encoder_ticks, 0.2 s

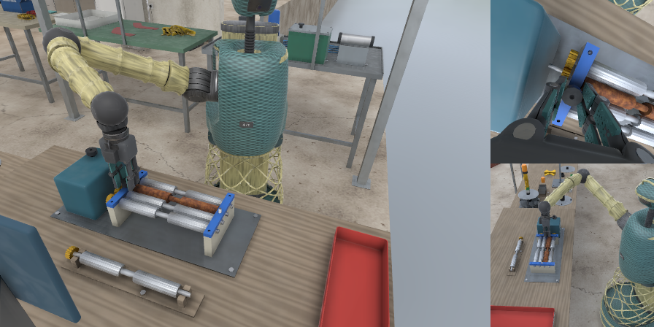R joints 138 57 48 110 -67 -83 54, 669 -352 113, 0 0 -100, 21 98 0, 31. Torso joints 453. Base. Camera 1388 -12 703, -81 1 -58, -1 100 4
3624,2700,2591,3297,1284,1100,2659,31,453,0,0,2048

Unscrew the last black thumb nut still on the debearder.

3598,2709,2624,3293,1278,1083,2373,0,453,0,0,2048
